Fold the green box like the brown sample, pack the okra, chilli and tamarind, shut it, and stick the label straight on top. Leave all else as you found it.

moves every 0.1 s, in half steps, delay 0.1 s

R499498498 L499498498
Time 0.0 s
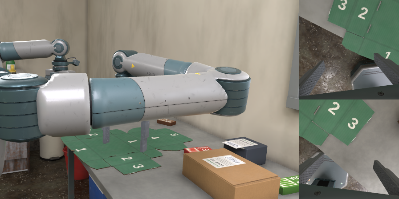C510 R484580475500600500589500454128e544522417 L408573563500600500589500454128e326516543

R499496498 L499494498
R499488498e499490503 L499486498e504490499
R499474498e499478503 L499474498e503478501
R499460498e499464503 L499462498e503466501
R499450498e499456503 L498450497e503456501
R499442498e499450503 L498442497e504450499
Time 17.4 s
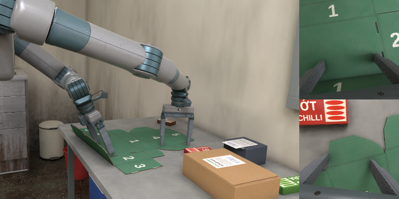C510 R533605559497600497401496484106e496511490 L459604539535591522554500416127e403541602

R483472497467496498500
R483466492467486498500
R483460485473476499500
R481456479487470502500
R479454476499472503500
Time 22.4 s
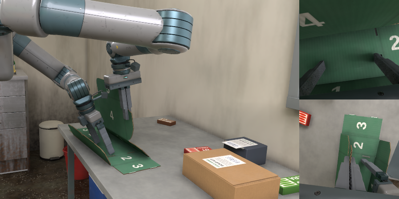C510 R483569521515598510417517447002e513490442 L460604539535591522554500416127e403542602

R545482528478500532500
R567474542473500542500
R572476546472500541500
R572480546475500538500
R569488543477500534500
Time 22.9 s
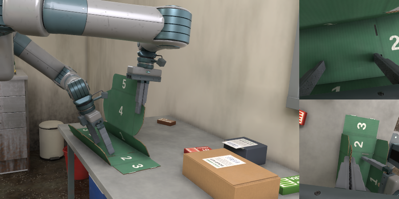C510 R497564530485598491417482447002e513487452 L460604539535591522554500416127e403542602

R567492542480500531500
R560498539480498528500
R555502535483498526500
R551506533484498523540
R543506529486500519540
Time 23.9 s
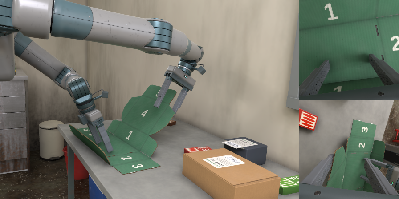C510 R520564537461589475425454452080e506491479 L459600540534591522553500415103e403540602

R523486415503500493500 L480398521503522512500e516428542
R496494418506500491500 L470420534504532517500e502424554
R471500421508500487500 L462442544504540521500
R450504425511500483493 L458450552504544524493
R430508431512500482500 L454454557505552526500
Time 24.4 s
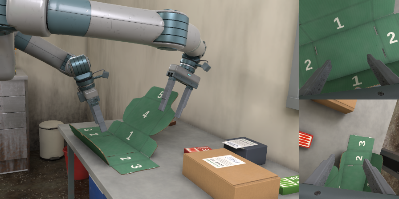C510 R520563518469593480422463450066e513487452 L453582548527595517530508405086e403524614

R413512435513500479495 L450458562503558527492
R397520439513500477500e499500395 L439466567503566529500
R381528440511500473500e495504414 L429474569505576533493
R368540451505500472500e496512455 L416490566509582535500
R363550464500500471500e499520503 L412506559513586534493
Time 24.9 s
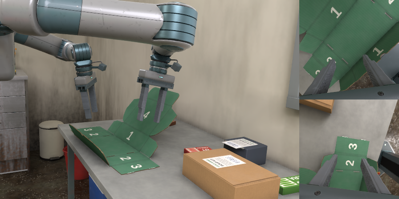C510 R496568504490599489416485447061e513487428 L439575562511599510473513405071e391507630

R362558474495498472500e500538550 L408522550513586534500
R364558480494498470500e499548585 L407530545513584534496
R381552484495498474500 L418530536511574534500
R403540488496500479500 L432526528509560528500
R440524492497500488500 L458514516505538518500
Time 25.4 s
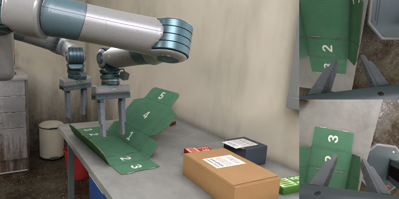C510 R468580499512598485416502446061e512497445 L420581572494598518420506440060e386502634

L480506506
R493502497
R498500497
hold
hold
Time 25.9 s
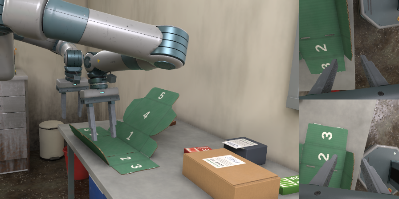C510 R465582499514598485416504446061e512500449 L417582573492598519416503446060e385502634

hold
L497498499
R498500501
hold
R497500499
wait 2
R483514492507502488500 L487514502507504488500
R472530487512504478500 L476530504514506478500
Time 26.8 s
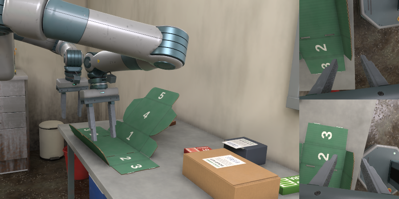C510 R465582499514598485416504446061e511501449 L417582573492598520416504446060e385503634

R474542486511504481500 L477540506511504481500
R493544493508502487493 L488544508507502488494
R511548495508502487500 L502548513508500487500
R519550497512500482467 L508550516512500482470
R523534502509500484500 L513534516509500484500
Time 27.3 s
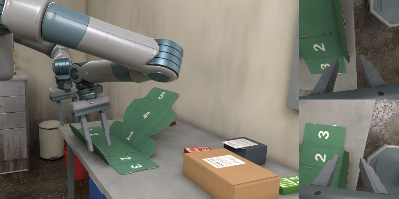C510 R462592497527596492416520449040e508512451 L415592576506596528416520449039e381512634

R519516507506500491472 L514514514503500491472
R514502507 L511502509
hold
hold
R500502500497494502500 L501502502499504503500e507488500
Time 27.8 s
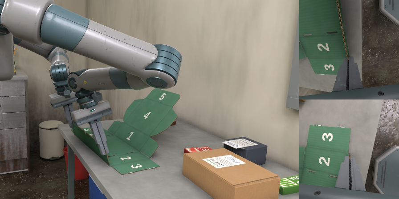C510 R466595498533594496417527450002e508513450 L417595578512594531418526449002e379513634

R513500508490476507500e509468503 L512500507499524513500e516470502
R524498518482452512500e514444507 L528498513500548522500
R534496533476426511500e517430518 L544498516503574527500
R536498543477406508500e514428524 L557498513505594526500
R532500555481390503500e509430535 L563500501507610522500
